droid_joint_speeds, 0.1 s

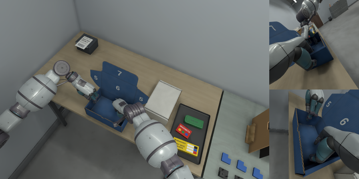R joints 69 36 -81 92 63 -43 2, 675 -20 23, -1 1 -100, 58 81 0, 31, tips 22 23 153, 21 94 154, 9 54 85. L joints 37 22 -14 82 78 -86 -73, 667 151 57, 4 -29 -96, -6 96 -29, 0, tips 20 -47 150, 27 -69 152, 8 -59 79. Torso joints 544. Base. Camera 284 -232 987, 52 18 -84, 45 -89 8

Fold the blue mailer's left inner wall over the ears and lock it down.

[0.00, 0.00, 0.00, 0.01, -0.01, 0.00, 0.01, 0.77, 0.000, 0.000, 0.000, 0.009, -0.014, 0.000, 0.000, 0.000, 0.000, 0.00, 0.00, 0.00, 0.01, 0.00, 0.00, 0.01, 1.00, 0.000, 0.000, 0.000, 0.000, 0.000, 0.000, 0.000, 0.000, 0.000, -0.002, 0.000, 0.000, 0.00]
